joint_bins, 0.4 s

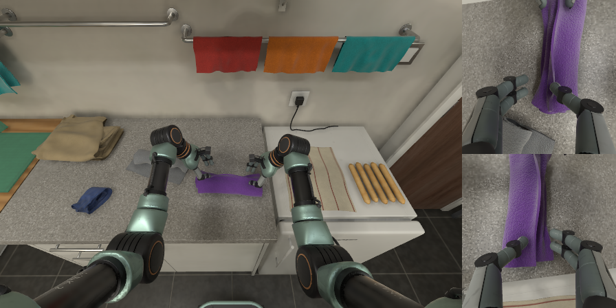R joints 22 -7 80 20 -91 2, 571 -79 204, 16 46 -88, 98 0 18, 34, tips 0 -26 145, 12 25 147, -12 26 147. L joints 27 -6 75 20 -91 2, 594 88 217, 15 -44 -89, -98 0 -17, 34, tips 0 26 145, 12 -25 147, -12 -25 147. Torso joints 871. Base. Head 0 50. Camera 131 0 868, 64 0 -77, 0 -100 0

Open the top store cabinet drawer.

136 129 117 129 131 128 69 128 128 128 128 128 128 128 128 128 136 129 115 129 133 127 69 128 128 128 128 128 128 128 128 128 128 128 128 128 128 128
